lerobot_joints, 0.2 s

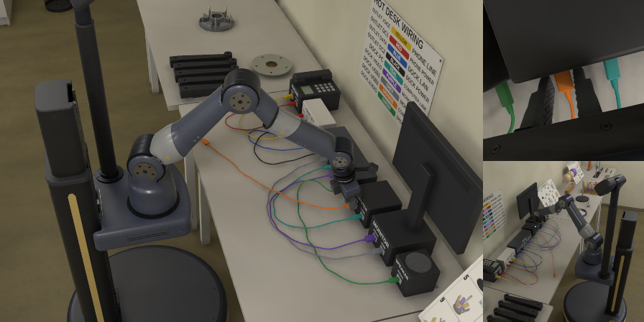R joints 19 51 67 7 47 -24, 641 -180 40, 28 0 -96, 1 -100 1, 24. Torso joints 383. Base. Camera -38 -1305 1280, 21 73 -65, 96 -26 2
{"j1.pos": 19.2, "j2.pos": 51.3, "j3.pos": 66.8, "j4.pos": 7.1, "j5.pos": 46.5, "j6.pos": -23.8, "grip.pos": 22, "t1.pos": 383.4, "forward.pos": 0.0, "left.pos": 0.0, "turn_left.pos": 0.0}

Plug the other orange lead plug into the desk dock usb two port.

{"j1.pos": 19.5, "j2.pos": 50.5, "j3.pos": 67.5, "j4.pos": 7.8, "j5.pos": 46.9, "j6.pos": -25.5, "grip.pos": 28, "t1.pos": 383.5, "forward.pos": 0.2, "left.pos": -0.1, "turn_left.pos": 0.0}
